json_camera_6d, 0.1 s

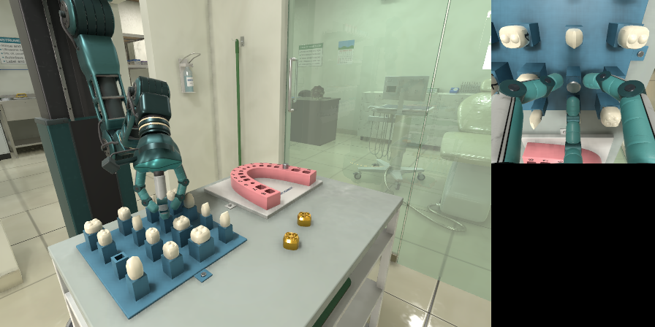R -175 94 553, 2 95 32, -30 -30 91, 30, tips 0 -23 152, 20 12 152, -20 11 152. Base. Camera 321, -2 -95 -32
{"arm": {"position": [-0.175, 0.094, 0.553], "rotation": [-0.955, 0.111, -0.275, -0.296, -0.302, 0.906], "gripper": 0.030, "thumb": [0.000, -0.023, 0.152], "index": [0.020, 0.012, 0.152], "middle": [-0.020, 0.011, 0.152]}, "base": [0.000, 0.000, 0.000]}

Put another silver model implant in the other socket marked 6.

{"arm": {"position": [-0.174, 0.101, 0.555], "rotation": [-0.956, 0.112, -0.273, -0.294, -0.300, 0.907], "gripper": 0.030, "thumb": [0.000, -0.023, 0.152], "index": [0.020, 0.012, 0.152], "middle": [-0.020, 0.012, 0.153]}, "base": [0.000, 0.000, 0.000]}
